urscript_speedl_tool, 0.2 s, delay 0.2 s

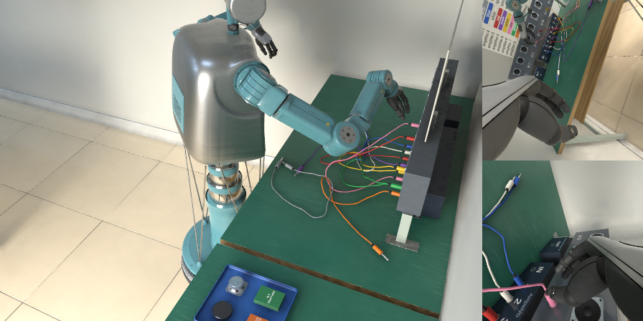R 559 921 1419, 48 85 -23, 42 0 91, 25, tips 15 27 124, 22 67 125, 4 66 125. L 86 911 1948, 25 94 23, -67 0 74, 24, tips 15 -27 124, 21 -66 125, 4 -66 125. Base. Camera 1114, -3 62 79, 100 4 0

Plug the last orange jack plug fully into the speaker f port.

speedl(in_tool([0.031, 0.001, -0.080, 0.00, 0.00, 0.00]), a=5) # right
rq_move(189) # right
set_thumb([0.000, 0.000, 0.000]) # right
set_index([0.000, 0.000, 0.000]) # right
set_middle([0.000, 0.000, 0.000]) # right
speedl(in_tool([0.000, 0.000, 0.000, 0.00, 0.00, 0.00]), a=5) # left
rq_move(190) # left
set_thumb([0.000, 0.000, 0.000]) # left
set_index([0.000, 0.000, 0.000]) # left
set_middle([0.000, 0.000, 0.000]) # left
set_base([0.000, 0.000, 0.00])
